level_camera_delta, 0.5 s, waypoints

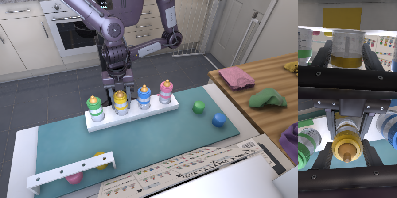R -100 532 502, 0 100 -1, 97 0 22, 53. L -100 594 502, 5 39 -92, 100 0 5, 55. Base. Camera 670, 2 73 68, 100 -3 0

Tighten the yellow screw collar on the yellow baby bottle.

R500503501501512500490 L500500499500500499490 B500500500
